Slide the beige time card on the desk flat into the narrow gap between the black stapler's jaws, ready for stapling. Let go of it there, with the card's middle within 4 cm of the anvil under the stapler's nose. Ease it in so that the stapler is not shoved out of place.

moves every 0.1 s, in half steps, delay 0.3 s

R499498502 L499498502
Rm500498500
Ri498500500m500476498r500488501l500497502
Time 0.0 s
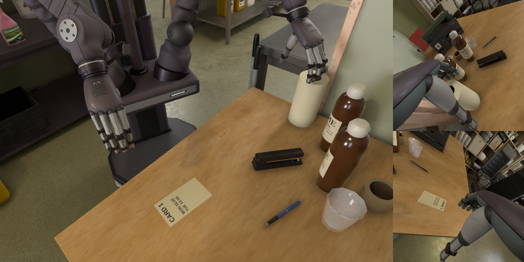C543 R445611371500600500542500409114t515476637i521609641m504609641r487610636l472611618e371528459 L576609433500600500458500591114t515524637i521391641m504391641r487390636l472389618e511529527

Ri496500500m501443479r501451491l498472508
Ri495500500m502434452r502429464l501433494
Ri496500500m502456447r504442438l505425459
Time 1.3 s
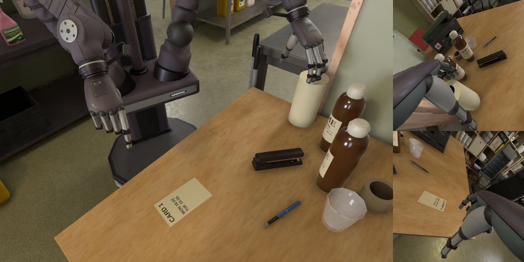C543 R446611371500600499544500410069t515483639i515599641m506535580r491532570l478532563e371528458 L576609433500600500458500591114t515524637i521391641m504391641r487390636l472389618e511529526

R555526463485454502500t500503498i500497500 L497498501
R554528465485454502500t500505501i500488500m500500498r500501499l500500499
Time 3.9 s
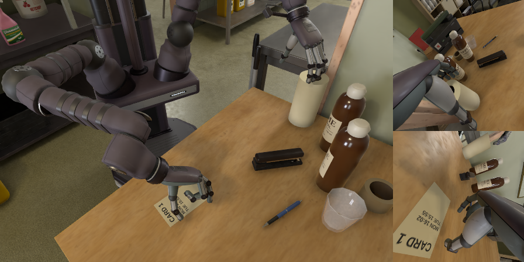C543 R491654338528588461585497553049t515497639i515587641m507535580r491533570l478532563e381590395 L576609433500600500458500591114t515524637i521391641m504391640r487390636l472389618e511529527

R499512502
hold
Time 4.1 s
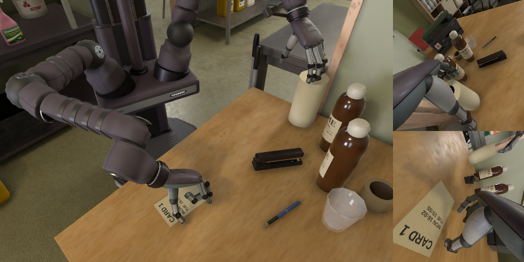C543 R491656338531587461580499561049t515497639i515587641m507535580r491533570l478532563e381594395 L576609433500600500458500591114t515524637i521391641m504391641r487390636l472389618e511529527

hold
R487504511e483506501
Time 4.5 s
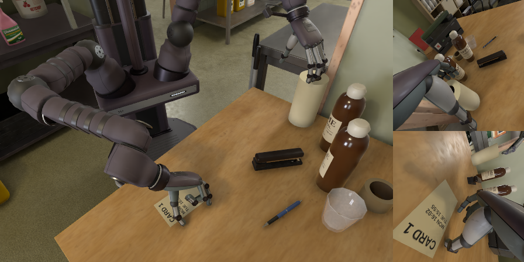C543 R491659338531587461579500562049t515497639i515587641m507535580r491533570l478532563e382595394 L576609433500600500458500591114t515524637i521391641m504391641r487390636l472389618e511529527

R454504542
R451504547500504500500
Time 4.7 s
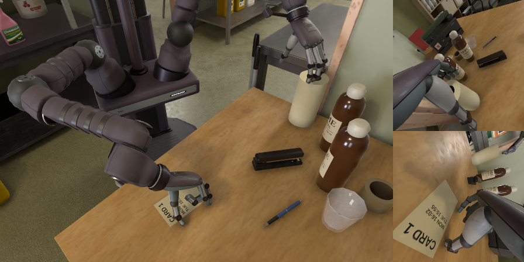C543 R491659338531587461579500562049t514497639i515587640m507535580r491533570l478532563e381595394 L576609433500600500458500591114t515524637i521391641m504391641r487390636l472389618e511529527

R450504549t502500501
R450504549502504501500
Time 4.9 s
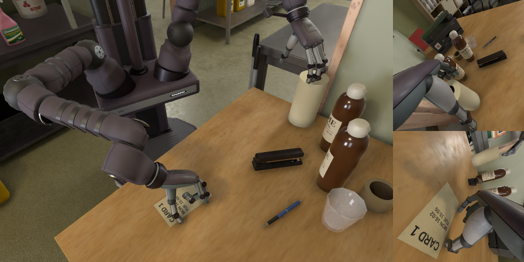C543 R489659340531586461579499562049t514497639i514587640m507535580r491533570l478532563e378594395 L576609433500600500458500591114t515524637i521391641m504391641r487390636l472389618e511529527

R450504549t503500501i502500501
R449504551502504501500
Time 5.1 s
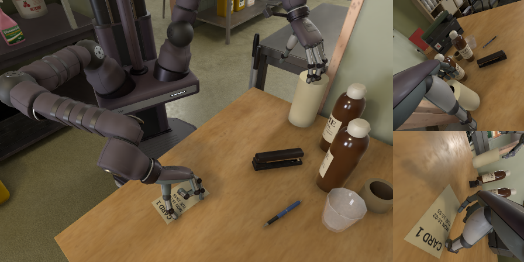C543 R485659343531586460579500561049t514497639i514587640m507535580r491533570l478532563e373592396 L576609433500600500458500591114t515524637i521391641m504391641r487390636l472389618e511529527

R450504552502504501500t502502500i501496500
R450504552502504501500t502506500i501491499m500500497r500500497l500500498
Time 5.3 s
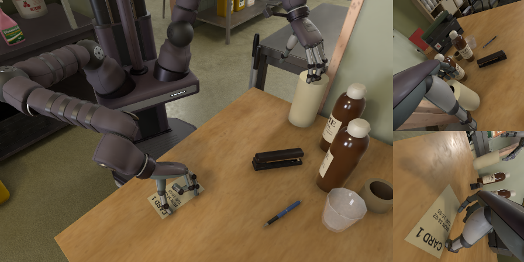C543 R481659347531586460580499560049t513497640i514587640m507535580r491533570l478532563e368589398 L576609433500600500458500591114t515524637i521391641m504391641r487390636l472389618e511529527

R450504552502504501500t502512500i501485498m500500496r500500496l500500497
R450504552t502512500i501489499m500500496
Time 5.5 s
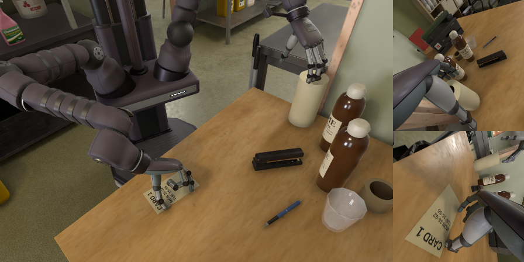C543 R477659350531586459580499560050t514497640i515588641m507535580r491533570l478532563e364586400 L576609433500600500458500591114t515524637i521391641m504391641r487390636l472389618e511529527

R450504552502504501500t502505500i500498500m500500496r500501496l500501497e457470533
R452504553t503498500i500505501m500500496l500501497
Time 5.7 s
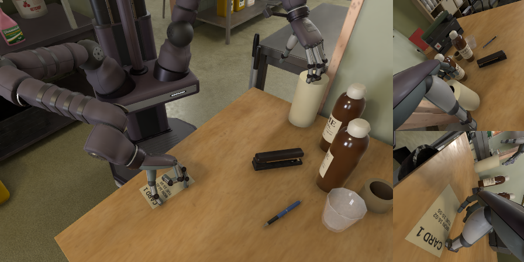C543 R474659354530586459581499559046t513499640i515584640m507535579r491533570l478532562e360583403 L576609433500600500458500591114t515524637i521391641m504391640r487390636l472389618e511529527

R453504551502504501500t503494500i500507501m500500496r500501497l500501497
R459504545t503494500i500506501m500501497r500501497l500501497
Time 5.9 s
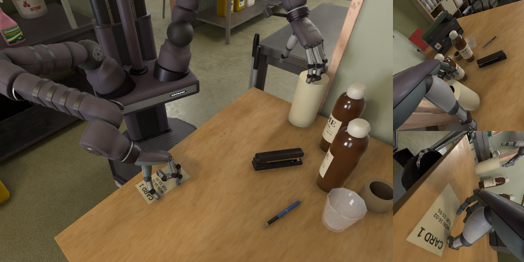C543 R470659358530586459581500558033t512506640i515574639m507535576r491533567l478532560e357579405 L576609433500600500458500591114t515524637i521391641m504391640r487390636l472389618e511529527

R467502536t502495500i500505501m500501499r500501499l500501499
R478498524502502501500m500500501r500500501l500500501
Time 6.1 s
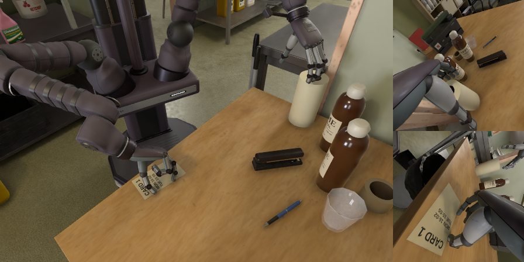C543 R466659362529586459582500557034t512507640i515576640m507535573r491533564l478533558e354577408 L576609433500600500458500591114t515524637i521391641m504391641r487390636l472389618e511529527

R490492513t502497500i501503500m500499503r500499503l500499502
R497478505m500499504r500499503l500499503
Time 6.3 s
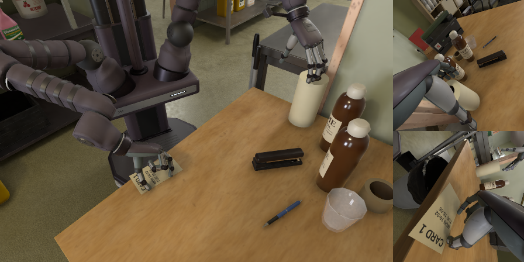C543 R463659366529586458582500557040t513503640i515581640m507535571r491534563l478533556e351574411 L576609433500600500458500591114t515524637i521391641m504391641r487390636l472389618e511529527

R502464501m500500504r500499503
R501466498t500498500i500502500m500500506r500499506l500499505
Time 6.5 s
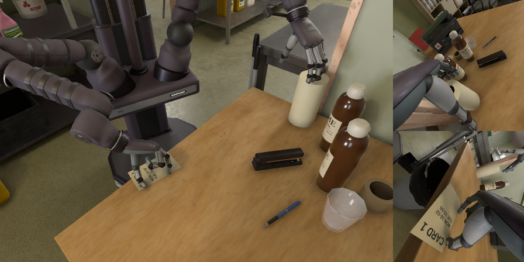C543 R461659368529586458583500556044t514501640i514583641m507536571r491534562l478534556e349573413 L576609433500600500458500591114t515524637i521391641m504391641r487390636l472389618e511529527

hold
hold
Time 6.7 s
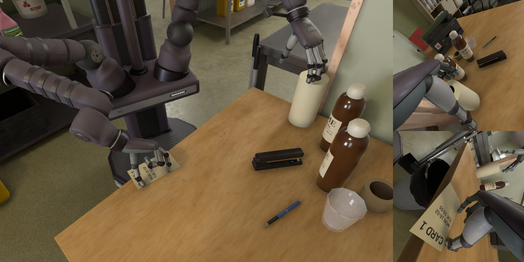C543 R460658368528586459583500556046t515499640i515585641m507535574r491533565l478533558e349572413 L576609433500600500458500591114t515524637i521391641m504391640r487390636l472389618e511529527

hold
hold
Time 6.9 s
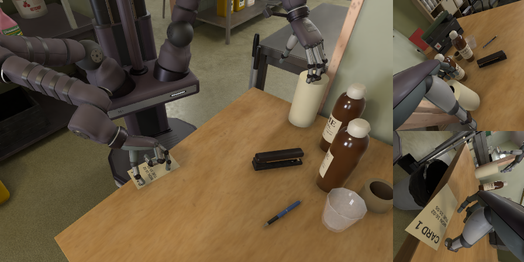C543 R460655368528586459583500556047t515498640i515585640m507535577r491533567l478532560e349571414 L576609433500600500458500591114t515524637i521391641m504391640r487390636l472389618e511529527

hold
hold
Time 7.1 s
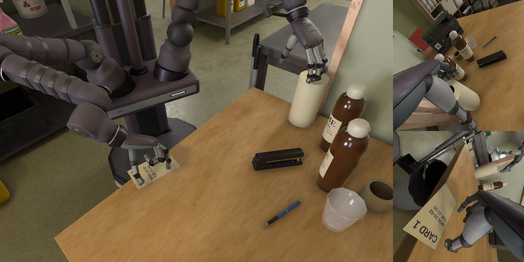C543 R460654368528587459583500556049t515497640i515587641m507535580r491532571l478532563e349571414 L576609433500600500458500591114t515524637i521391641m504391640r487390636l472389618e511529527

hold
R501498503
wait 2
R493496503504500498500t500505495i500495494
R486494503508500495500t500507492
R477490503515500490500i500495493
R470488503521498489500t500503494i500495492
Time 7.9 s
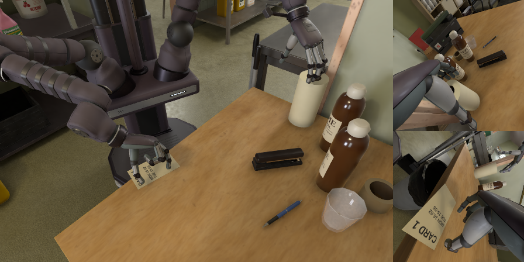C543 R461654368528587459583500556049t515497640i515587641m507535580r491532571l478532563e349571414 L576609433500600500458500591114t515524637i521391641m504391640r487390636l472389618e511529527

R467488504523498486500t500507489i500495492
R465488505525498485500i500495492
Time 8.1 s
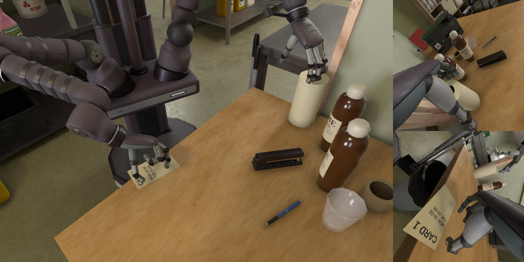C543 R460654368529587460583498556041t515502635i515582636m507535580r491532571l478532563e348572414 L576609433500600500458500591114t515524637i521391641m504391640r487390636l472389618e511529527

R464488506525498485500i500495495
R464490506525498485500t500505498i500495497
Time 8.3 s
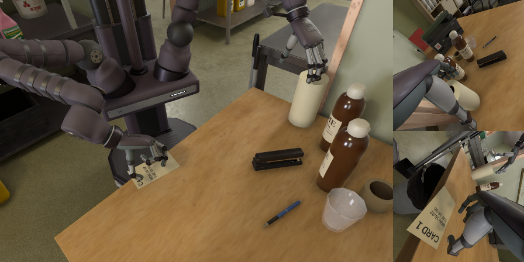C543 R458653369532588464583493556037t515504631i515579631m507535580r491532571l478532563e344576414 L576609433500600500458500591114t515524637i521391641m504391641r487390636l472389618e511529527

R464492506525498485500t500505500i500496499
R464494506525498485500t500505500i500495500
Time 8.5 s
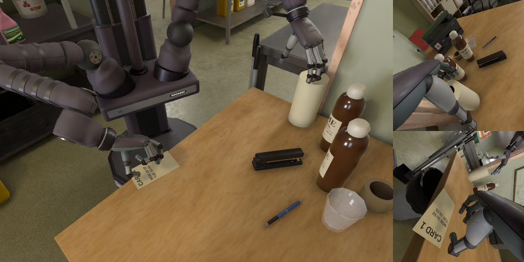C543 R456652369535589470582486556030t515510623i515575626m507535580r491532571l478532563e340582414 L576609433500600500458500591114t515524637i521391641m504391640r487390636l472389618e511529527

R464496506524498487500t500504500i500495500
R464498506524498487500i500495500
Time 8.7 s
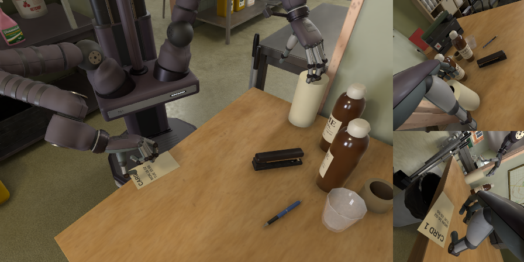C543 R453651370539589477581478555027t515512622i515572623m507535580r491532571l478532563e336587415 L576609433500600500458500591114t515524637i521391641m504391640r487390636l472389618e511529527

R465500505524498487500i501495500
R464502506525498485500t501502500i501495500
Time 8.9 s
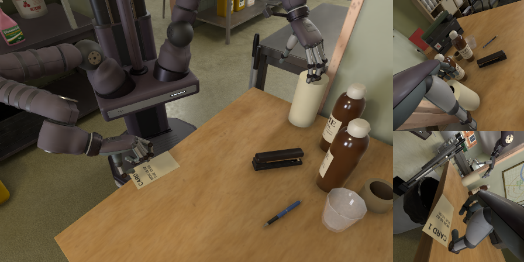C543 R450651371543589483580471553022t515515622i515569623m507535580r491532571l478532563e333592416 L576609433500600500458500591114t515524637i521391641m504391641r487390636l472389618e511529527

R464504506525498485500i501495500
R464504506525498485500i500495500
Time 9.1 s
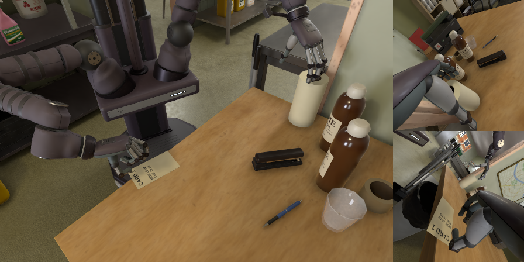C543 R448651372547588490578465552018t515518622i515566623m507535580r491532571l478532563e331597417 L576609433500600500458500591114t515524637i521391641m504391641r487390636l472389618e511529527

R466508506525498485500t499497500i500495500
R466510506525498485500t499496500i500495500
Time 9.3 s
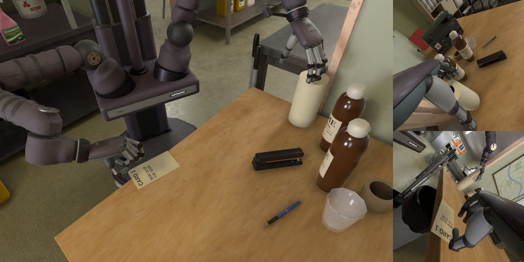C543 R445651372550586496576458549015t515519622i516563623m507535580r491532571l478532563e329601417 L576609433500600500458500591114t515524637i521391641m504391641r487390636l472389618e511529527

R466516506524498487500i501495500
R469518505524498487500i501494500
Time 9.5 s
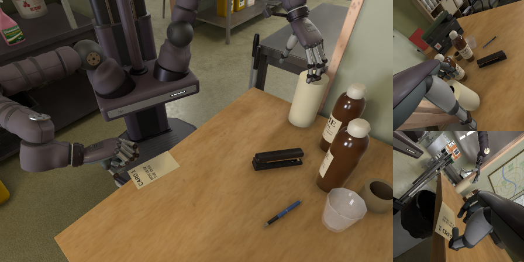C543 R442651373554584502574452546013t516520622i516560623m507535580r491532571l478532563e328605418 L576609433500600500458500591114t515524637i521391641m504391641r487390636l472389618e511529527

R472524504524498487500i501494500
R477528503525498485500i500494500
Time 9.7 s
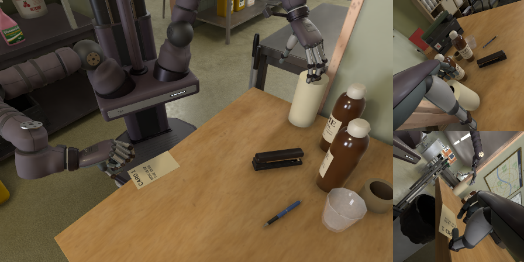C543 R439652374557581508572445543014t515517622i516557623m507535579r491532571l478532563e327610419 L576609433500600500458500591114t515524637i521391641m504391641r487390636l472389618e511529527

R485532502525498485500i500494499
R490532501523498486500t500504500i500497498r500500499
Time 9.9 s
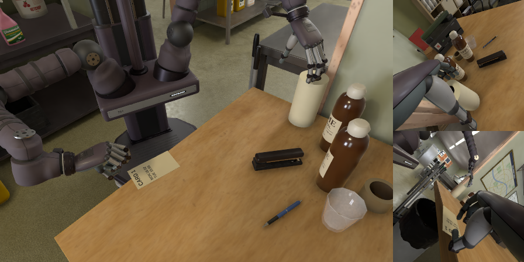C543 R437653374560579514569440540013t515516622i517554623m507535579r491532571l478532563e326614420 L576609433500600500458500591114t515524637i521391641m504391641r487390636l472389618e511529527

R495528501519500488500t501511498i502492494m500500497r500500497l500501497e513556498
R497522501515500490500t501505500i500498500m500500501r501500500l501500500
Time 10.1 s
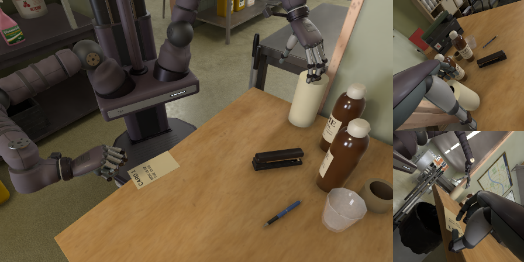C543 R435655375563575520567434536012t515516622i517550624m507535579r491532571l478532563e326618420 L576609433500600500458500591114t515524637i521391641m504391641r487390636l472389618e511529527

R499514502510500494500t501505500r500500501l500500501
Rt501504501
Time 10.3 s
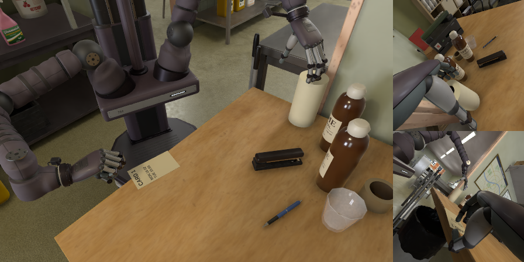C543 R434658375566570525563429531009t515517622i517548623m507535579r491532570l478532563e327623420 L576609433500600500458500591114t515524637i521391641m504391641r487390636l472389618e511529527

hold
Rt501505500
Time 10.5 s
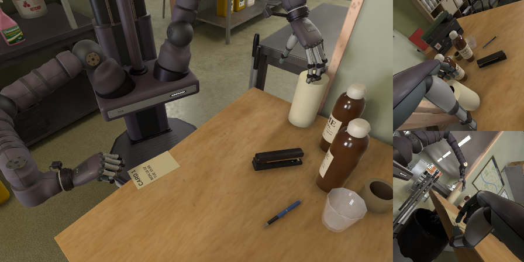C543 R434660375569567528561426528000t516524621i518544620m507535578r491532569l478532561e327627421 L576609433500600500458500591114t515524637i521391641m504391641r487390636l472389618e511529527

Rt500505500
Rt500505500m499501500
